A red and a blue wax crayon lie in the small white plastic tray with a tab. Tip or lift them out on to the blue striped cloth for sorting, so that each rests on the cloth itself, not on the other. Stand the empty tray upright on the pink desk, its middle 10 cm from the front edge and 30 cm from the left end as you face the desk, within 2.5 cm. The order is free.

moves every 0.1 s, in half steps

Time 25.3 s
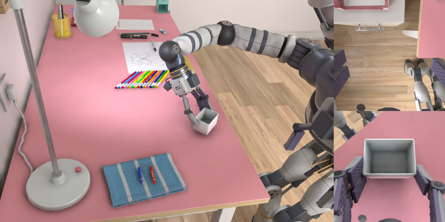C537 R544649442551579466445500417075e566603506 L576597337483598497481500598120e638577315

R500518502e498516500
hold
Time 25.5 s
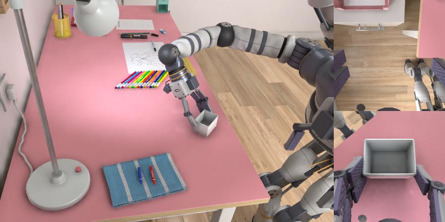C537 R544651442551579466444500417075e565605506 L576597337483598497481500598120e638577315

hold
hold
R500500500500500500521
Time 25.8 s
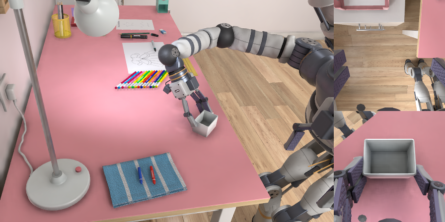C537 R544651442551579466444500417075e565605506 L576597337483598497481500598120e638577315

hold
hold
hold
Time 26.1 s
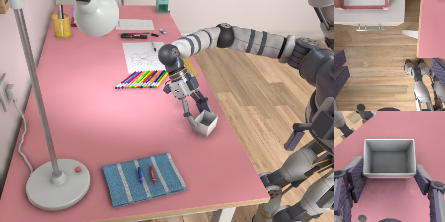C537 R544651442551579466444500417075e565606506 L576597337483598497481500598120e638577315

hold
hold
